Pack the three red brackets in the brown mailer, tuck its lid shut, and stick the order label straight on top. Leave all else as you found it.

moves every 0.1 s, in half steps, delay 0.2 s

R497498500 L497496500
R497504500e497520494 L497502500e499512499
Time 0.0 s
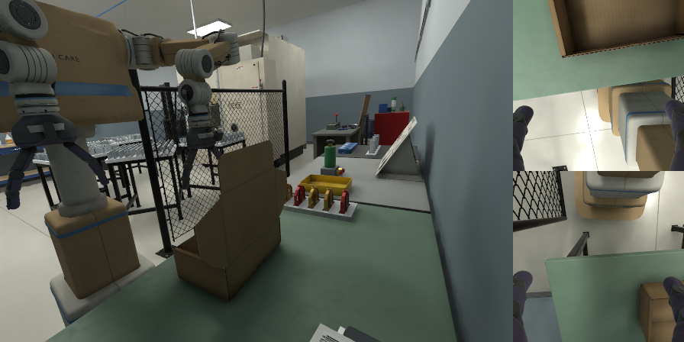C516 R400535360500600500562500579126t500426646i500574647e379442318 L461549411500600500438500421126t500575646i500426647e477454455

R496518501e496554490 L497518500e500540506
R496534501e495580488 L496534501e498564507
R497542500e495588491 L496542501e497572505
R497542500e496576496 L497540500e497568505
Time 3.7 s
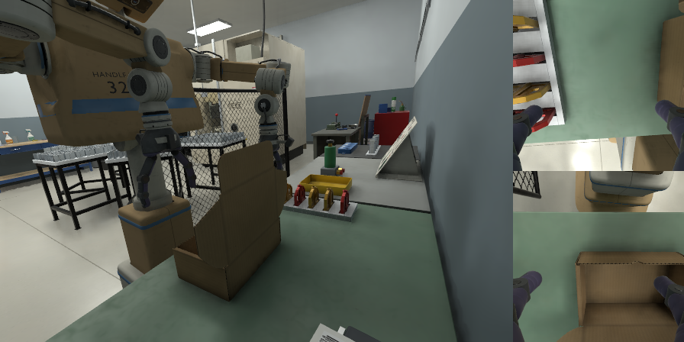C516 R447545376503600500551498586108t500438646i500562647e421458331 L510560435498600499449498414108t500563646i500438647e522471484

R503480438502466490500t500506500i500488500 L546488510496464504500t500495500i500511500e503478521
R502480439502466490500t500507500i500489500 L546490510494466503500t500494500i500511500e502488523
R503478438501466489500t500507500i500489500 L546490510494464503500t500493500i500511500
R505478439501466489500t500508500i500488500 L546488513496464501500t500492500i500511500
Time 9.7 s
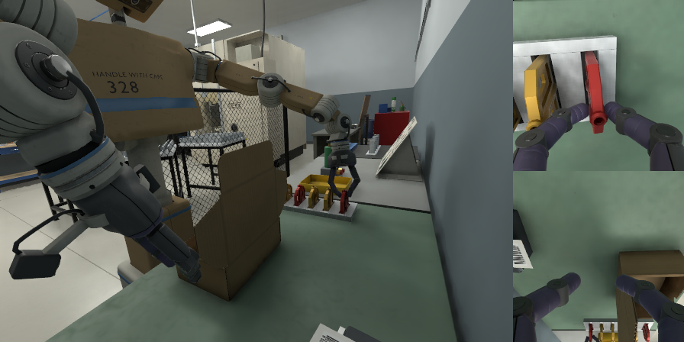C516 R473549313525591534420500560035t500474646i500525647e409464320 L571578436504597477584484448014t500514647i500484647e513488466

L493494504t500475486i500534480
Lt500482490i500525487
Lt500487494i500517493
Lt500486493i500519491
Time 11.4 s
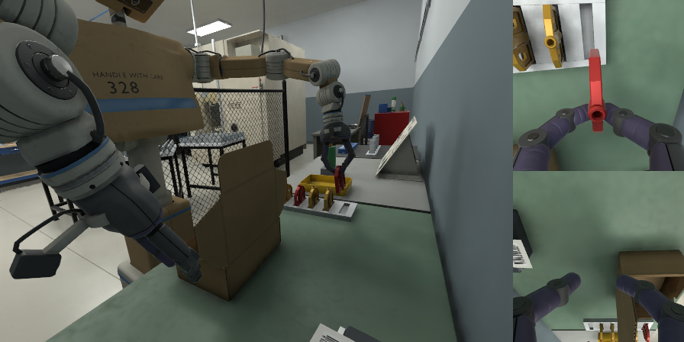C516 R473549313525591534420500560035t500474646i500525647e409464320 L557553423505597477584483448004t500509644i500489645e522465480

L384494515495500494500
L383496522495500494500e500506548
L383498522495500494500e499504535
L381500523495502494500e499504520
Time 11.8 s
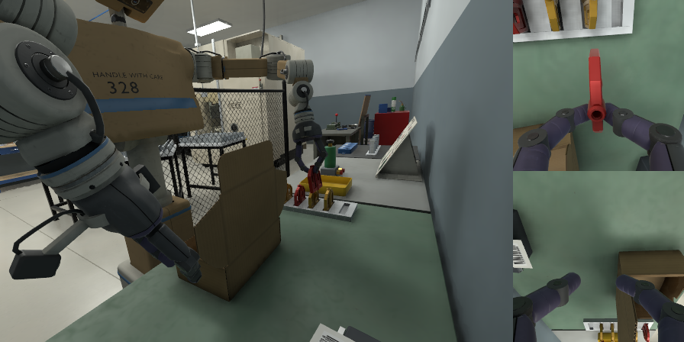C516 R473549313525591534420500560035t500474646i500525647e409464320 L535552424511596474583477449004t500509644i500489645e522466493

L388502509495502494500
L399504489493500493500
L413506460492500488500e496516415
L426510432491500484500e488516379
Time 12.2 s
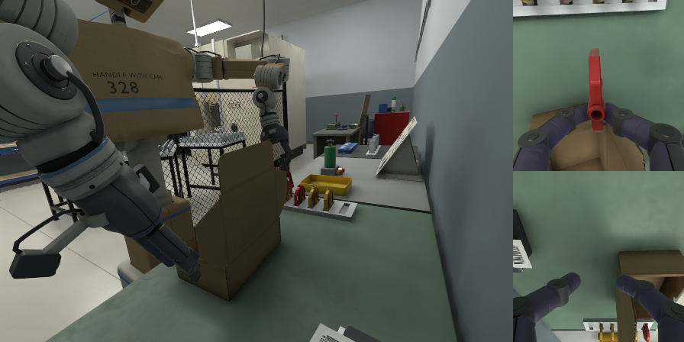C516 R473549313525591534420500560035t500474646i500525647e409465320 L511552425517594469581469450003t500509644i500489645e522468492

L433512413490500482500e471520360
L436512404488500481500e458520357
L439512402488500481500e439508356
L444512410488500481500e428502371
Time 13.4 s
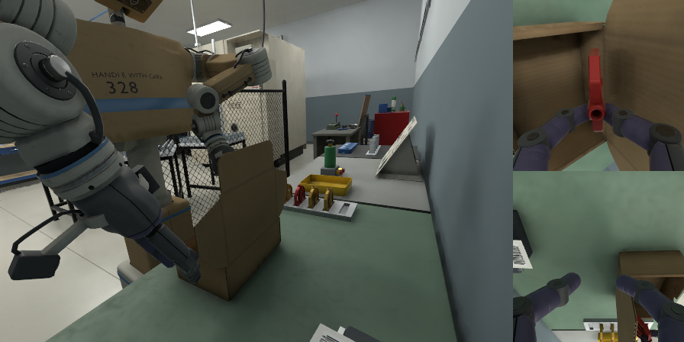C516 R473549313526591534420500560035t500474646i500525647e409465320 L487558390539581455570443457003t500509644i500489645e500472440

L504524502
L507546499
L510568496
L511572498
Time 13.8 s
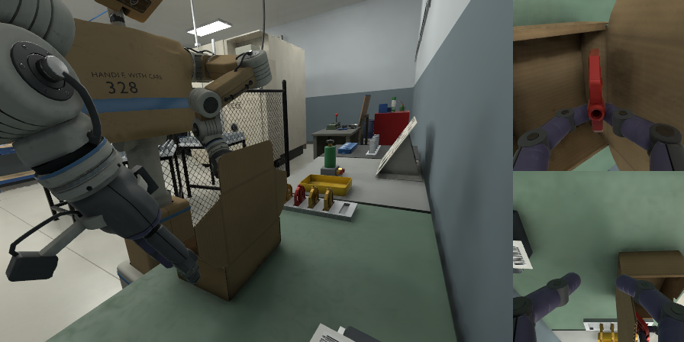C516 R472549313526591534420500560035t500474646i500525647e409465320 L488564389539581456570443457003t500509644i500489645e500476441

L508562500
L504546502
L500526503
L498512504500500500500
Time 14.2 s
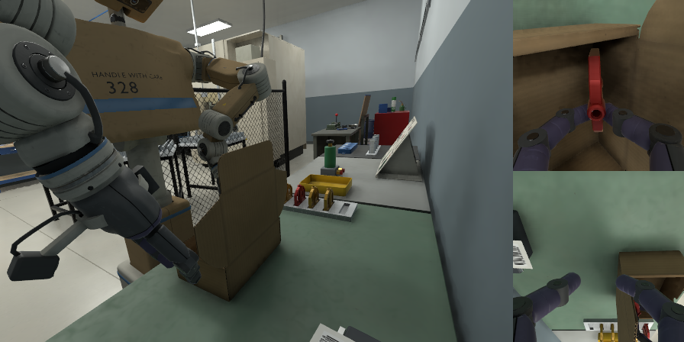C516 R473549313526591534420500560035t500474646i500525647e409465320 L490578388539581456570442457003t500509644i500489645e499484442

hold
hold
hold
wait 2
L500496506
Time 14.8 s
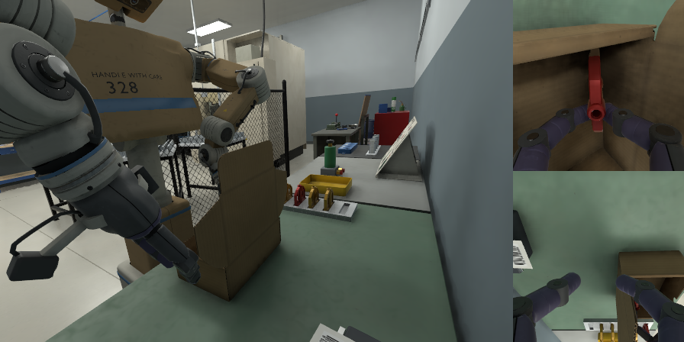C516 R473549313526591534420500560035t500474646i500525647e409465320 L490580388539581456570442457003t500509644i500489645e499485442

L498494507
hold
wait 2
L500500503501500501500t500483491i500526486
L501504501503500506500t500497499i500505499
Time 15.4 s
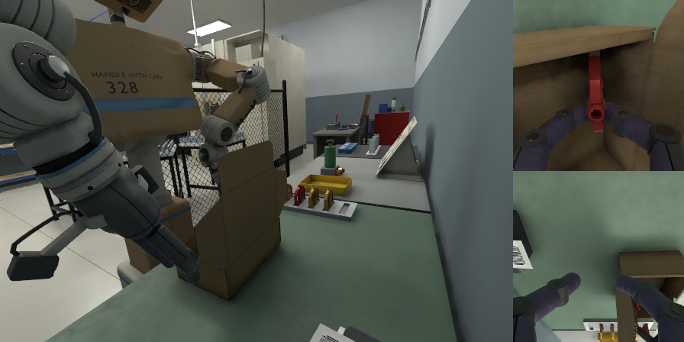C516 R473549313526591534420500560035t500474646i500525647e409465320 L490580388539581456570442457003t500509644i500489645e499485443

L501506501504500507500t500502500i500499500
L501508501505500509500t500504500i500497500
L501510501507500510500t500509500i500493500
L503512500506500513500t500523501i500479500
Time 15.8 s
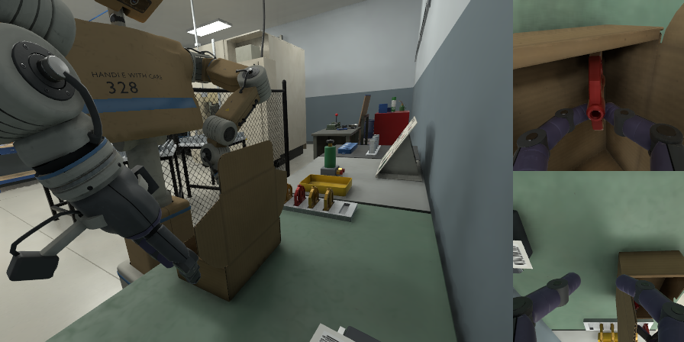C516 R473549313526591534420500560035t500474646i500525647e409465320 L490582388535584458572447455009t500512644i500486646e500485443

L499514501509500516500t500520501i500477500
L496518504512500519500t500513501i500478499
L493522507512500522500i500486499
L490522509510500520500
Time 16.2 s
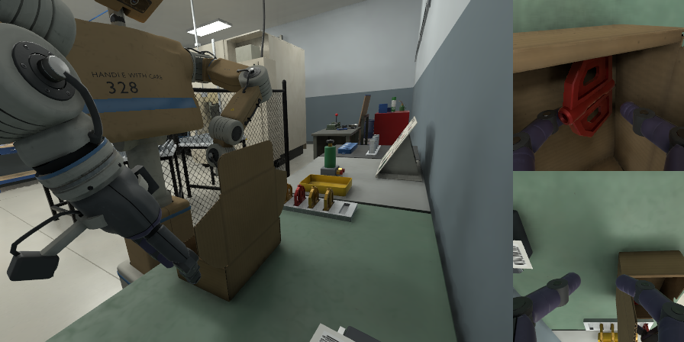C516 R473549313526591534420500560035t500474646i500525647e409465320 L490586388526590464578459452052t500533646i500464646e500485444

L485514513509500516500i500497500
L482504513508500512500i500501501
L484488512505500509500i500506501
L488468511503500506500i500508501
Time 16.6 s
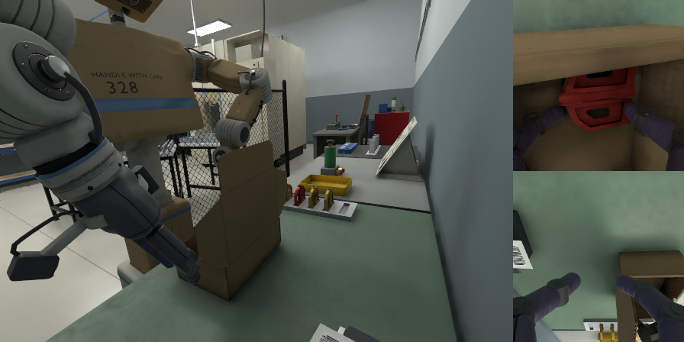C516 R473549313526591534420500560035t500474646i500525647e409465320 L487590390514595471582473450059t500533646i500457645e501486445

L494440511503500503500i500508501
L499418511
L505406520500500503500i500503500
L512406532498502504500
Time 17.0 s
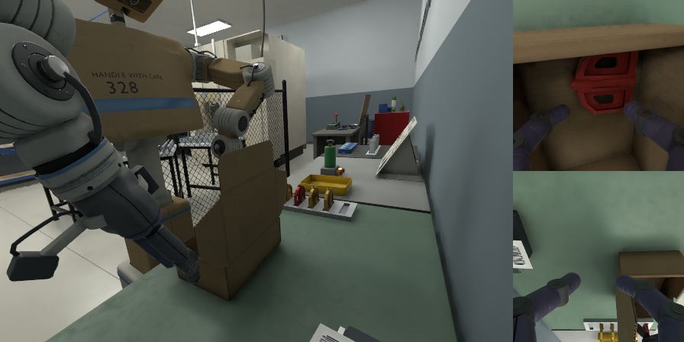C516 R473549313526591534420500560035t500474646i500525647e409465320 L485579392511595472583475450051t500534646i500465647e505479446

L534430556497502511500e557448575
L555458577492502518500e568462619
L567476590489504523500
L570484596487504525500
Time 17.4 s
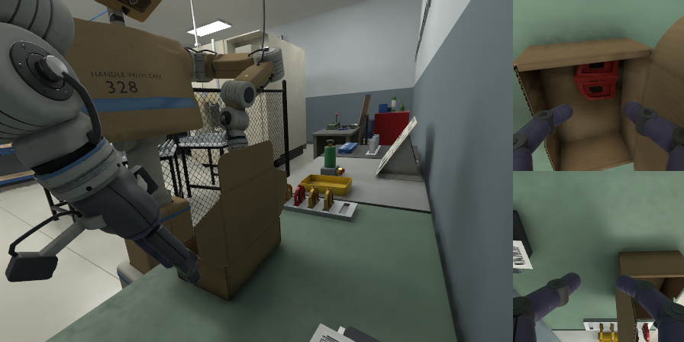C516 R473549313526591534420500560035t500474646i500525647e409465320 L492564402504595469584480450050t500534646i500467647e516468462

L571488597489504523500
L570494596489504521500
L571502592494502514500
L571512592498502507500e490498579
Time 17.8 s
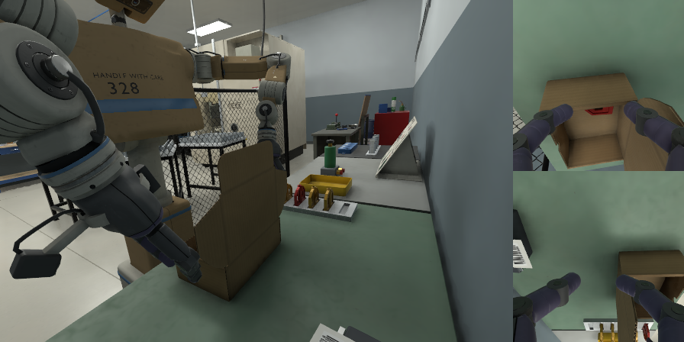C516 R473549313525591534420500560035t500474646i500525647e409465320 L507562422487591461585490448050t500533646i500467647e522467495

L568516592e487494563
L569516589500500500500
L568518592e485512549
L566518589
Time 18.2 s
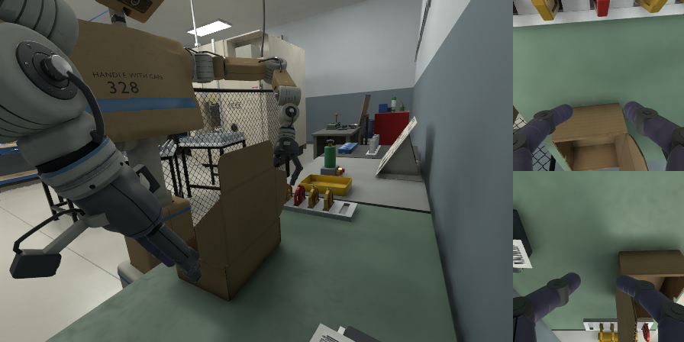C516 R473549313526591534420500560035t500474646i500525647e409464320 L523565441484590460585492448050t500533646i500467647e519466511

L551512569
L537508550
L518502527
hold
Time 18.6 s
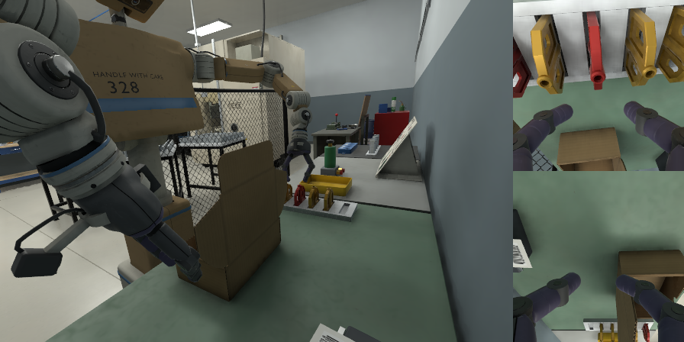C516 R473549313525591534420500560035t500474646i500525647e409465320 L535568457484590460585492448050t500533646i500467647e517468518

hold
hold
hold
hold
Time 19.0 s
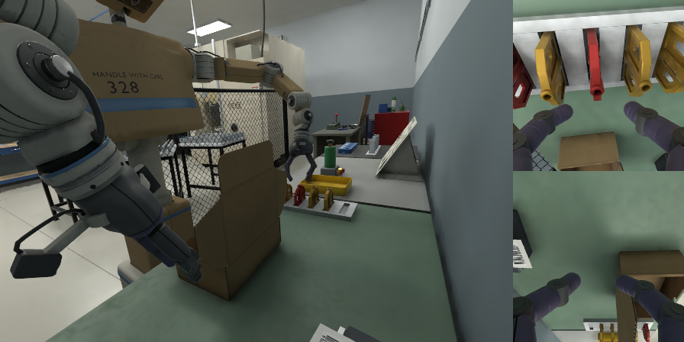C516 R473549313525591534420500560035t500474646i500525647e409465320 L535569458484590460585492448050t500533646i500467647e517468518

L496496496
L495496494
hold
hold
hold
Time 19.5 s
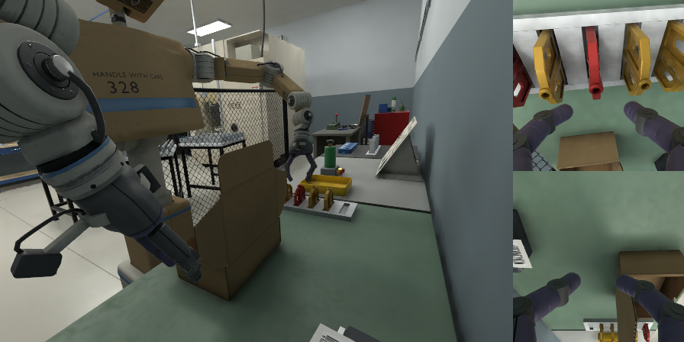C516 R473549313525591534420500560035t500474646i500525647e409465320 L535569457484590460585492448050t500533646i500467647e517468518

L499506501t500492500i500508500
L500516503t500496499i500506499
L500528506t500485496i500522494
L498534504499500499500t500495500i500505500
L499530501i500502501
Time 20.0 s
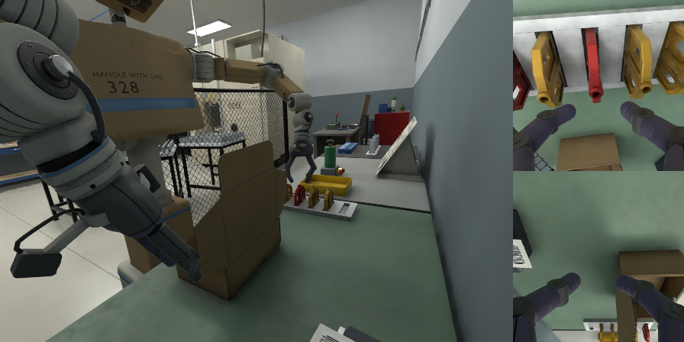C516 R473549313525591534420500560035t500474646i500525647e409465320 L536571458484590460585492448039t500528645i500472646e517470517

L497520500t500495500i500508499
L497508500500500500500t500482493i500526489
L497500500t500501501i500497501
hold
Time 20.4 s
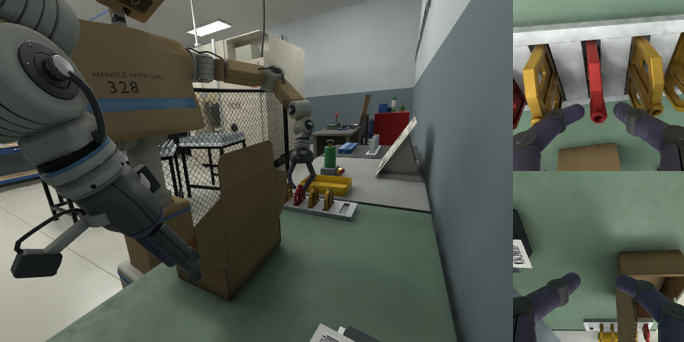C516 R473549313525591534420500560035t500474646i500525647e409465320 L536578458484590460585492448020t500520645i500483645e517473515

Lt500509503i500487504
Lt500498501i500500502
Lt500495500
hold
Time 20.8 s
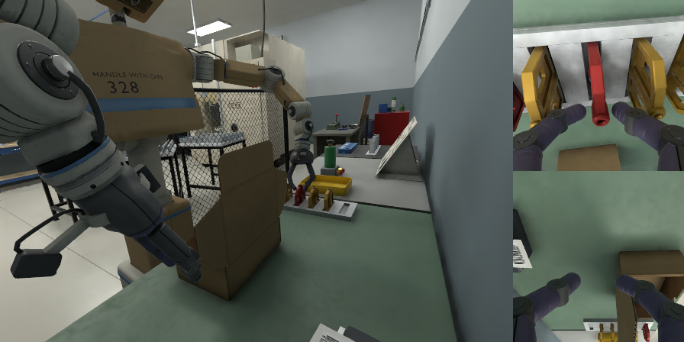C516 R473549313525591534420500560035t500474646i500525647e409465320 L536578458484590460585492448030t500524646i500477647e517474515

Lt500494500i500506500
Lt500495500i500506500
Lt500494500i500506500
Lt500499499i500504499
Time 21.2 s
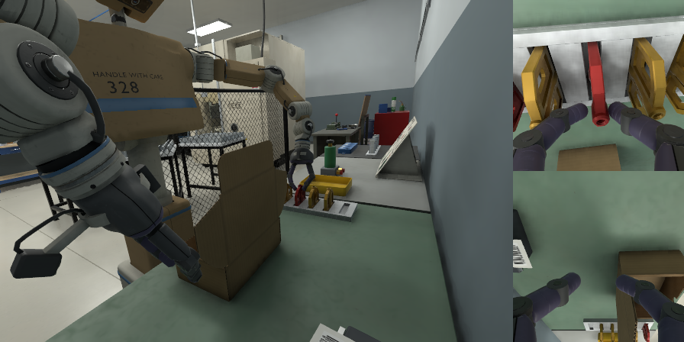C516 R473549313525591534420500560035t500474646i500525647e409465320 L536578458484590460585492448016t500516646i500483647e517473515

Lt500489495i500516493
Lt500479489i500531483
Lt500471483i500540473
Lt500473484
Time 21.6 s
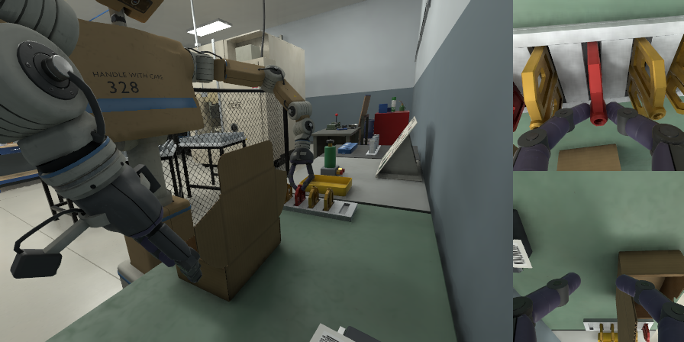C516 R473549313525591534420500560035t500474646i500525647e409465320 L536578458484590460585492448008t500513645i500488646e517474515

Lt500476487i500535478
Lt500476487i500534478
Lt500474484i500538474
Lt500472483i500539472
L497496503
L497490503
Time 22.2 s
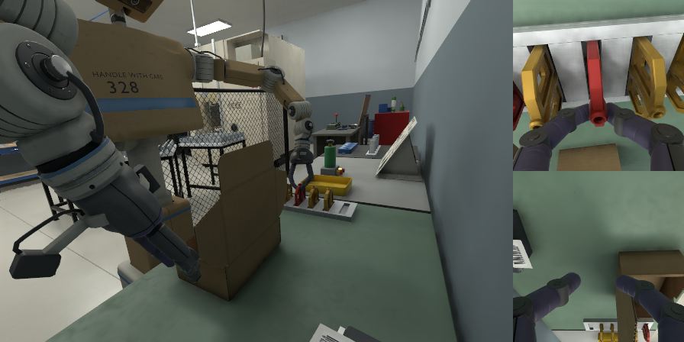C516 R473549313525591534420500560035t500474646i500525647e409465320 L536578458484590460585492448004t500510644i500490645e517473514

L499480501
L497458497
L492440494501500499500
L485422484
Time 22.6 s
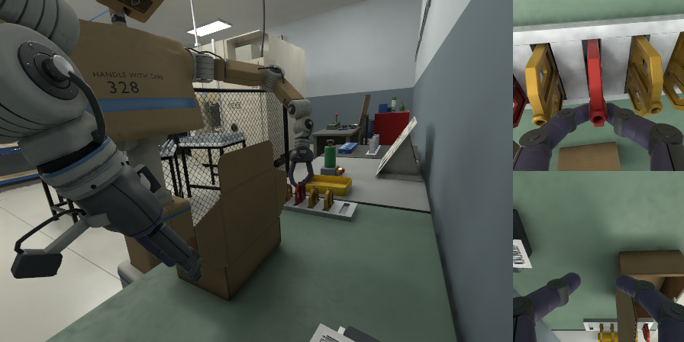C516 R473549313525591534420500560035t500474646i500525647e409465320 L536574458484590460585492448004t500510644i500490645e517471517

L475414472
L462422451e506466495
L450438432e513476475
L437458420497500497500e515488468
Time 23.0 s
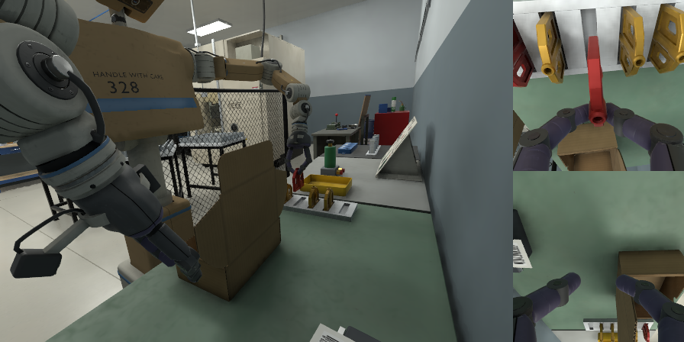C516 R473549313525591534420500560035t500474646i500525647e409465320 L531558452485590460585491448004t500510644i500490645e516463520

L425478416495500491500e516498461
L417490416491502487500e517506453
L414496416487500482500
L421500415487500482500
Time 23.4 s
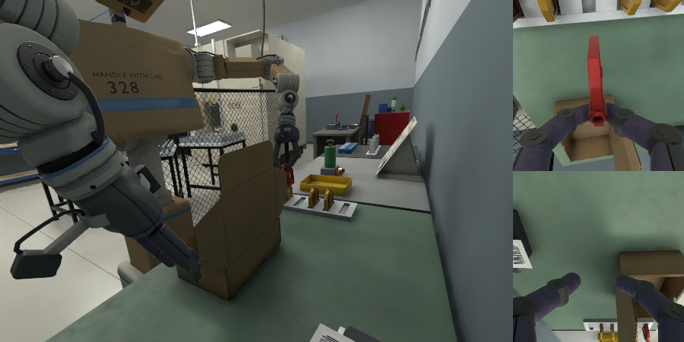C516 R473549313525591534420500560035t500474646i500525647e409465320 L517553434490590457584484448004t500510644i500490645e519462513

L429504408487500482500
L433508401488500481500
L439508402490500482500e501528381
L439508402488500484500e489524376
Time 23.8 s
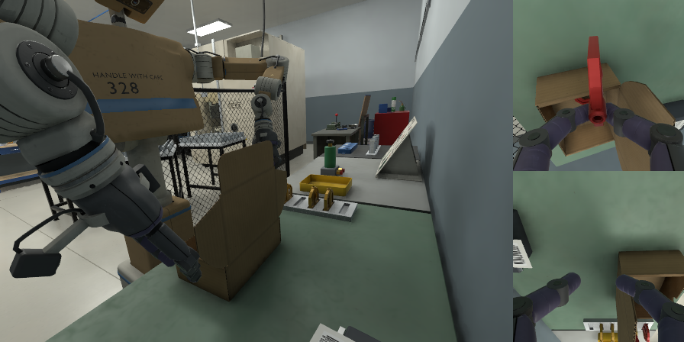C516 R473549313525591534420500560035t500474646i500525647e409465320 L501554414503586449581468450004t500510644i500490645e522468494

L439508402488500484500
L438508400490500482500
L440508403490500482500
L440508406490500482500
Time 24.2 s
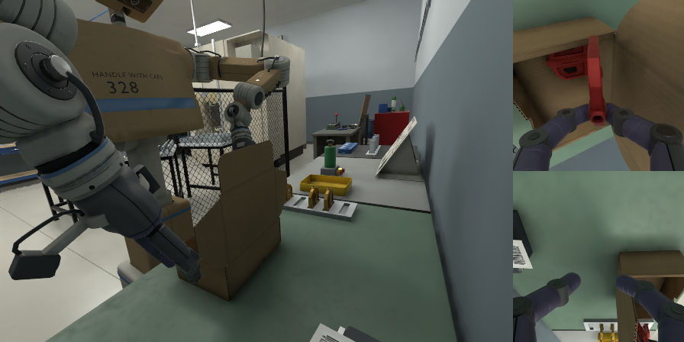C516 R473549313526591534420500560035t500474646i500525647e409465320 L489556392512581443576455453003t500510644i500490645e518474467

L447508416491500484500
L461504435492500488500
L475502460495500491500
L491500484
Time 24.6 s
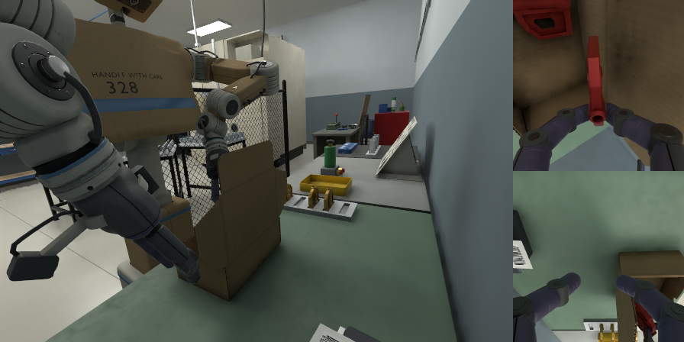C516 R473550312526591534420500560035t500474646i500525647e409464320 L478558373520576438571445456003t500510644i500490645e506481449

L497498497
hold
hold
hold
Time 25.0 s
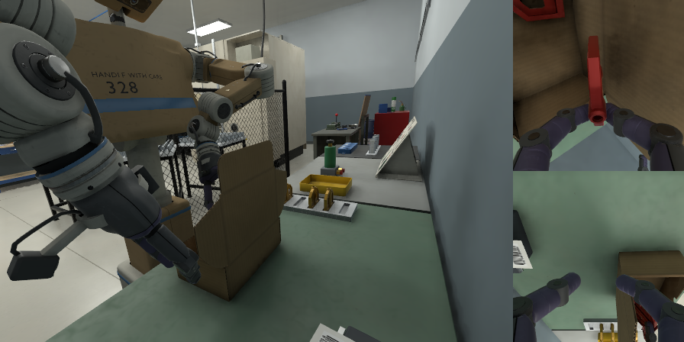C516 R473549313526591534420500560035t500474646i500525647e409464320 L477559371522575437570443456003t500510644i500490645e504482446

hold
L500498506
L502498509
hold
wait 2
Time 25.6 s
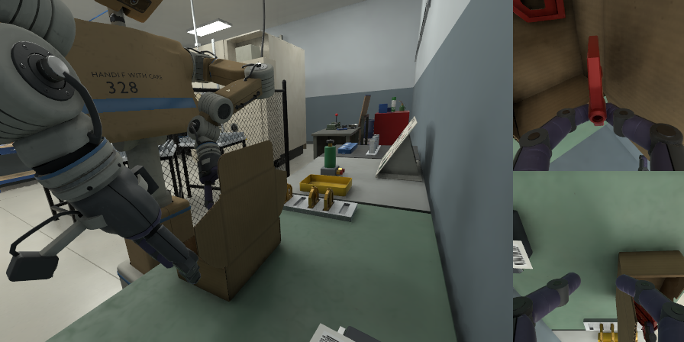C516 R473549313526591534420500560035t500474646i500525647e409465320 L477559371522575437570443456003t500510644i500490645e504482447

L501514501499500499500e497500497
L504534499
L506558497
L509572498499500501500
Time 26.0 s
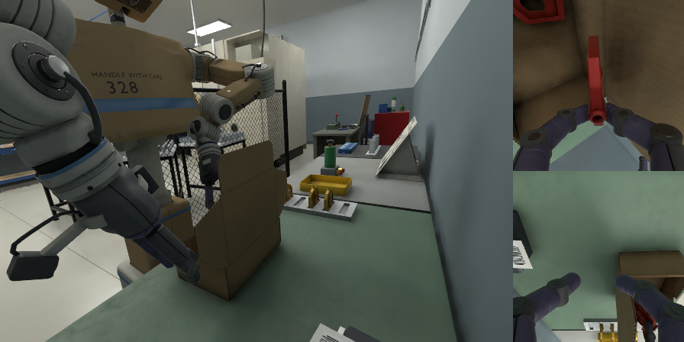C516 R473549313526591534420500560035t500474646i500525647e409464320 L477562371523574437569442457003t500510644i500490645e503483446

L507566499
L504552502497500500500
L501536501
L500520503
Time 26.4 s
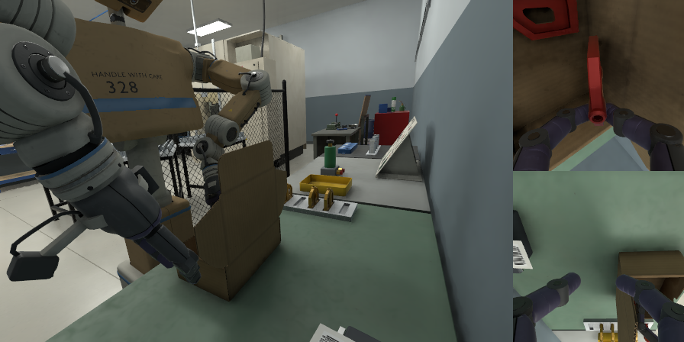C516 R473549313526591534420500560035t500474646i500525647e409464320 L479576370522574437570442457003t500510644i500490645e499490446

L500506503
hold
hold
L500500503501500501500t500479489i500532481
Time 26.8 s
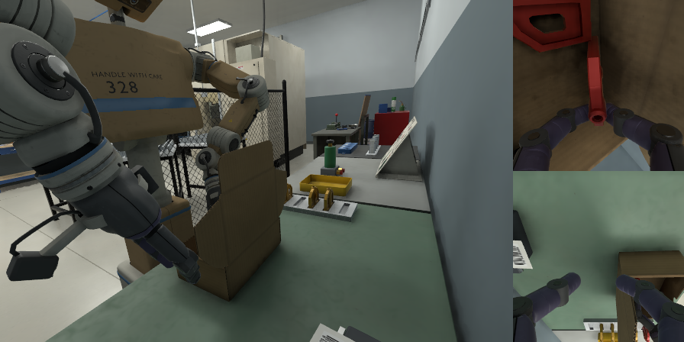C516 R473549313526591534420500560035t500474646i500525647e409464320 L479580370523574436570442457003t500510644i500490645e498491445

L500502503503500506500t500493497i500512495
L500506503505500509500t500501500i500499500
L501508504507500510500t500503500i500497500
L503512503508500512500t500505500i500496500
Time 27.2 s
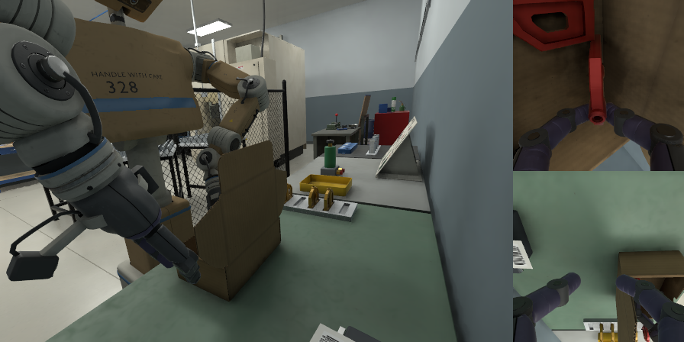C516 R472549313526591534420500560035t500474646i500525647e409464320 L479581370520576438572446456006t500511645i500488646e498492446

L503512503508500512500t500519501i500483500
L498514504509500516500t500521501i500477500
L495520507510500518500t500516501i500476500
L493522507512500519500i500482499
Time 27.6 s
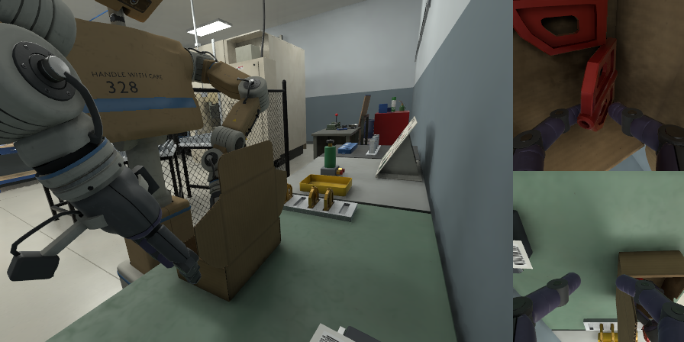C516 R473550313526591534420500560035t500474646i500525647e409465320 L479585370512581443576456453036t500527646i500474646e498492446

L490520509512500519500
L485514511510500518500
L482506513508500512500i500503500
L482492513505500509500i500503501
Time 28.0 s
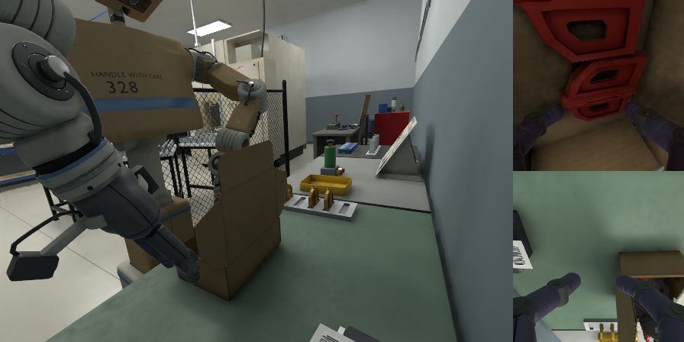C516 R473549313526591534420500560035t500474646i500525647e409464320 L477590371501586450582470450057t500534646i500459645e497494446

L488472511504500507500i500503502e513478496
L495442510i500505501e524458497
L498420513i500505501
L503404519
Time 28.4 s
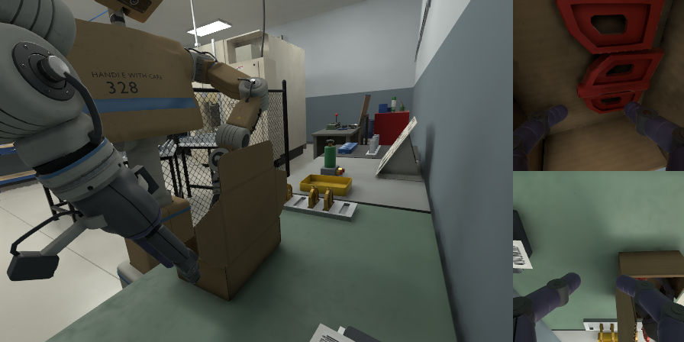C516 R473550313526591534420500560035t500474646i500525647e409465320 L474584373496588452583476450054t500534646i500463646e500490446

L508404530501500501500
L521428554505500503500
L537458577508500506500
L547476595509500508500e548466575
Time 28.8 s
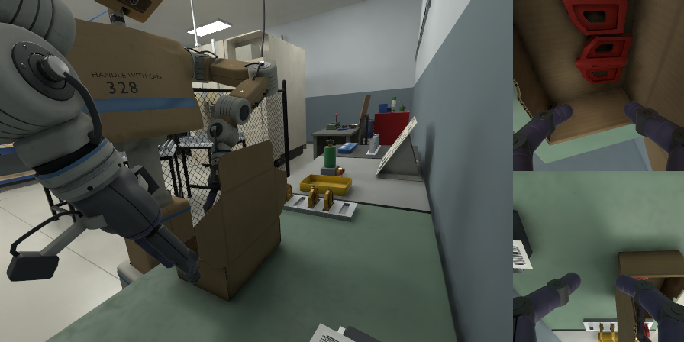C516 R473549313526591534420500560035t500474646i500525647e409465320 L476566380496588454583477450050t500534646i500466647e509478452

L551486602511500506500
L552490606512500508500
L551492605511500509500
L551492602511500509500
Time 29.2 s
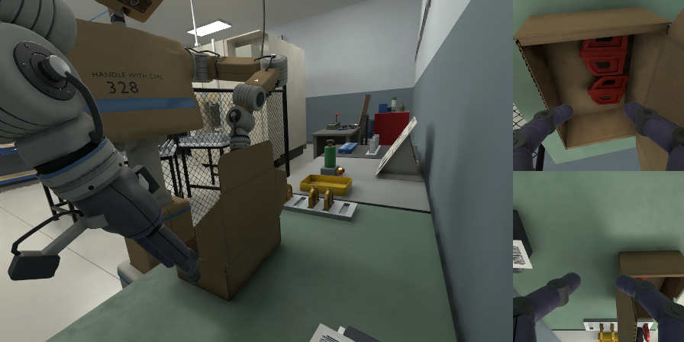C516 R473549313526591534420500560035t500474646i500525647e409465320 L487563401491591460585485449050t500534646i500467647e519472470

L552492604512500508500e515474589
L549494606511500506500e508476590
L542498604508500506500e500484594
L535504605e492494596
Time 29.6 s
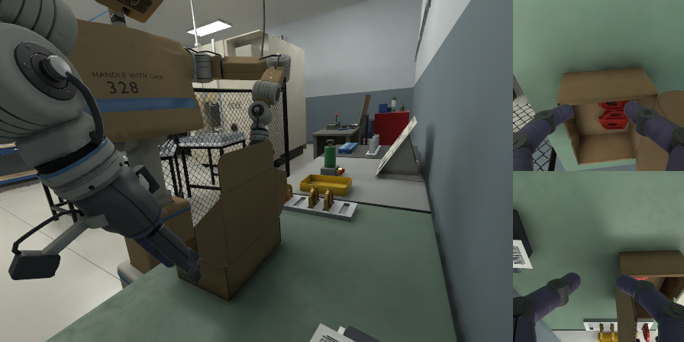C516 R473549313525591534420500560035t500474646i500525647e409465320 L498562423486593467585494448050t500534646i500467647e522467491

L528510609e483498601
L526514613e473506602
L526516613e465512599
L525516609
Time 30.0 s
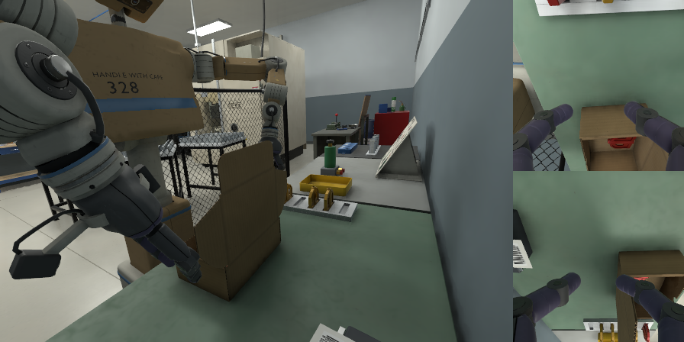C516 R473549313526591534420500560035t500474646i500525647e409464320 L506564447485594468585496448050t500534646i500467647e518466515

L524514605
L518510586
L514506560
L505502530
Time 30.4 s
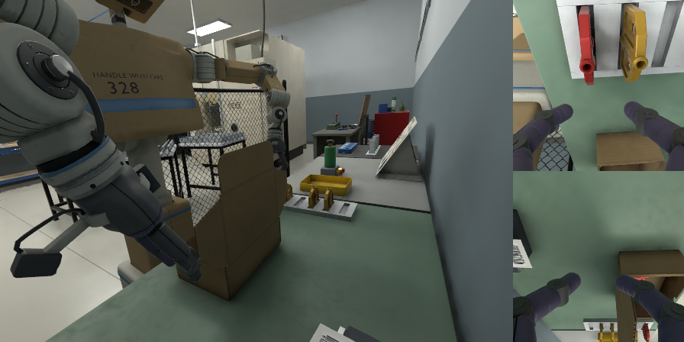C516 R473549313525591534420500560035t500474646i500525647e409465320 L511568469485594468585496448050t500534646i500467647e509467533

L500498508
hold
hold
hold
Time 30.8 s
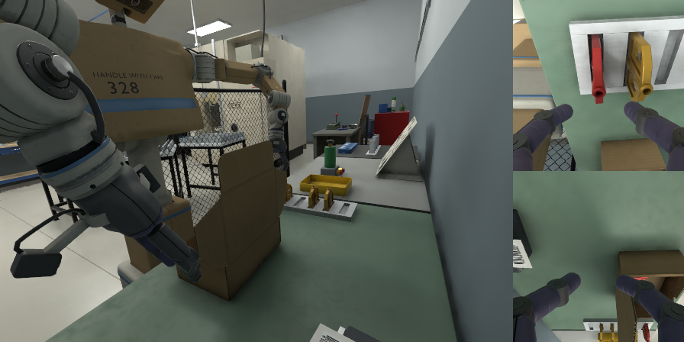C516 R473549313525591534420500560035t500474646i500525647e409465320 L512568473485594469585497448050t500534646i500467647e507467535

hold
L496498498
L495498497
L495496497
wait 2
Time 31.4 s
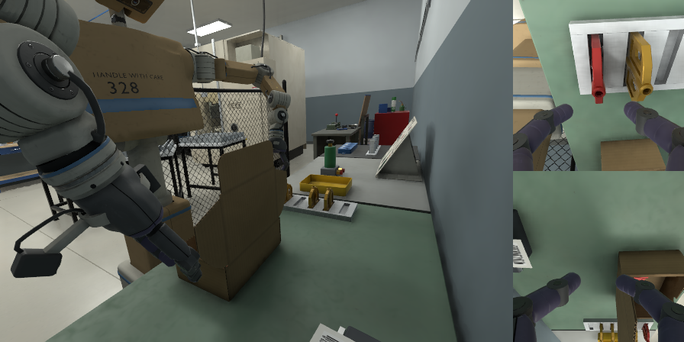C516 R473549313525591534420500560035t500474646i500525647e409465320 L512568473485594469585497448050t500534646i500467647e508467535

hold
L499508499500502500500t500490500i500510500
L499520499t500492499i500512498
L499532499501502499500t500497500i500504500
